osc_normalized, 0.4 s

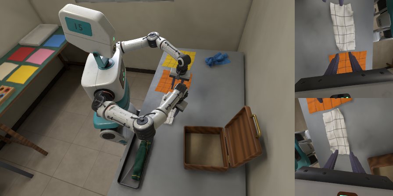R 415 -173 97, -21 13 -97, 75 -61 -24, 47. L 471 21 109, -21 6 -98, -93 29 21, 39. Base. Camera 380 -800 1052, -9 63 -77, 99 -3 -15

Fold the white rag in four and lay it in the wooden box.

[-0.008, 0.051, 0.049, -0.073, -0.031, -0.345, 0.16, 0.038, 0.394, 0.108, -0.030, -0.132, -0.001, 0.34, 0.000, 0.000, 0.000]
